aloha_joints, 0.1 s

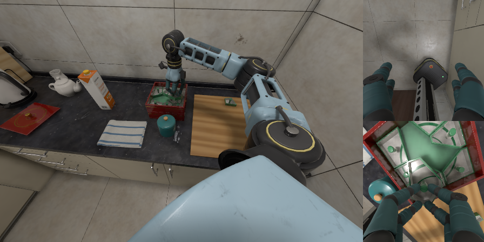R joints 81 60 -71 88 -94 101 -77, 508 -347 909, -2 1 -100, 25 -97 -1, 11, tips 19 -12 131, 19 14 131, -19 9 130, -19 -10 130. L joints 113 109 -95 133 -84 107 -23, 289 406 940, 0 0 -100, 67 -74 0, 112, tips 19 66 131, 19 -66 131, -19 -66 131, -19 66 131. Torso joints 605. Base. Head -40 52. Camera 110 -49 1299, 47 -40 -78, -64 -77 0
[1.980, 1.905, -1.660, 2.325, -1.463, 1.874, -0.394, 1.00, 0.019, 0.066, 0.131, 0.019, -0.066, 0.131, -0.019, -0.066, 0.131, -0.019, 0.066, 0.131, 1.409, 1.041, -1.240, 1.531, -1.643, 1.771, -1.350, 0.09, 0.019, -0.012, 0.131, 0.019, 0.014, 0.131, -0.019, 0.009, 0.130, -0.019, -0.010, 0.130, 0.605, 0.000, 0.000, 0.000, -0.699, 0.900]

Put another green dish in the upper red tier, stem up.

[1.980, 1.907, -1.660, 2.326, -1.462, 1.875, -0.395, 1.00, 0.019, 0.066, 0.131, 0.019, -0.066, 0.131, -0.019, -0.066, 0.131, -0.019, 0.066, 0.131, 1.457, 0.793, -1.267, 1.223, -1.720, 1.753, -1.556, 0.00, 0.019, -0.008, 0.130, 0.019, 0.007, 0.129, -0.019, 0.007, 0.129, -0.019, -0.008, 0.129, 0.605, 0.000, 0.000, 0.000, -0.698, 0.900]
